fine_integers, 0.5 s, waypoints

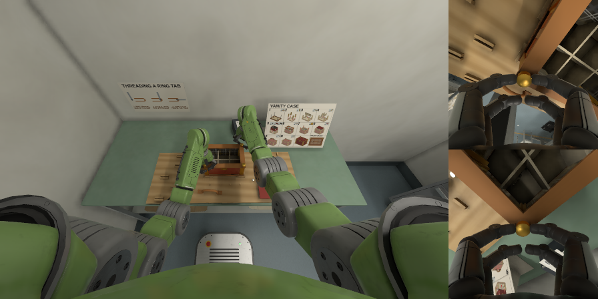R 645 -116 133, 5 -4 -100, 65 76 0, 18, tips 19 -17 131, 18 17 131, -18 10 128, -18 -10 128. L 477 101 131, -6 -3 -100, 49 -87 0, 18, tips 19 18 131, 18 -16 131, -18 -9 128, -18 10 128. Base. Head 0 56. Camera 105 1 873, 56 0 -83, 0 -100 0
64456,-11648,13251,10712,28874,-325,1773,1878,-1699,13087,1842,1674,13084,-1842,995,12824,-1842,-991,12823,47652,10129,13081,30249,7837,-1079,1766,1895,1760,13053,1842,-1606,13057,-1842,-905,12824,-1842,1005,12847,0,0,0,8,9775

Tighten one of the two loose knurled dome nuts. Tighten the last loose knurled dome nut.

63043,-12487,13264,22044,21680,-764,264,1882,-1399,12881,1842,954,12776,-1842,1083,12831,-1842,-1067,12826,47594,11770,12995,30911,-6287,-1097,301,1796,1344,12933,1842,-997,12843,-1842,-860,12842,-1842,962,12852,-9,-13,-1,34,9776
